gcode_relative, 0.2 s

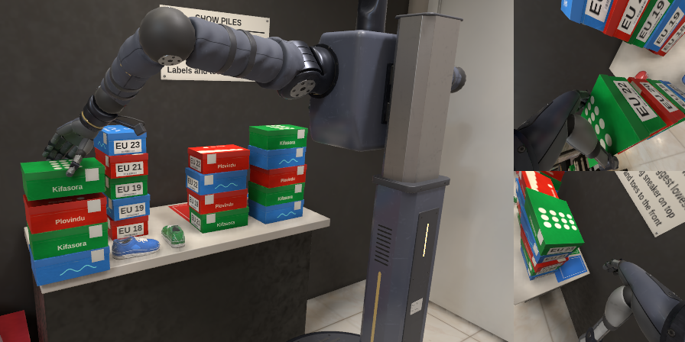R 424 -267 366, 7 -11 -99, 85 53 0, 96, tips 15 -25 116, 21 118 116, 4 120 117, -12 119 113, -27 112 96. L 395 662 259, -10 55 -83, -99 -3 10, 96, tips 14 16 120, 21 -110 121, 4 -107 125, -12 -107 121, -28 -103 103. Base. Camera -664 855 508, 78 -57 -23, -58 -81 4

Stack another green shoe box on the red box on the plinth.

T2 M100 (thumb) 0.9 0.9 0.4
T2 M100 (index) -0.7 0.6 1.0
T2 M100 (ring) 0.5 1.6 0.6
